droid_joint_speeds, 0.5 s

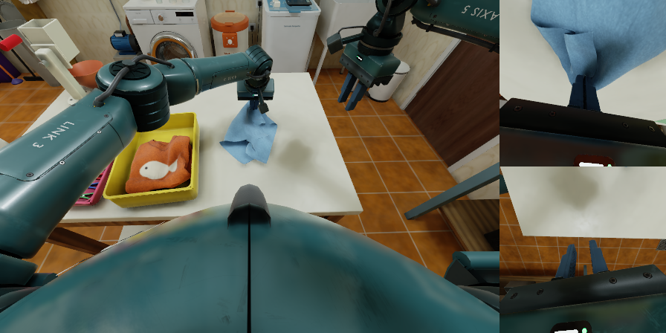R joints 103 46 -97 90 -81 91 -63, 504 -246 1065, 0 1 -100, 96 28 0, 24. L joints 85 -7 -103 37 -103 62 -128, 664 -17 933, 41 1 -91, -2 100 0, 2. Torso joints 438. Base. Head 0 55. Camera 101 0 1355, 57 0 -82, 0 -100 0

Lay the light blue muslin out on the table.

[0.00, 0.00, 0.00, 0.00, 0.00, 0.00, 0.00, 0.78, -0.01, -0.02, -0.01, -0.03, -0.01, -0.02, -0.01, 0.99, 0.000, 0.000, 0.000, 0.000, 0.00, 0.00]
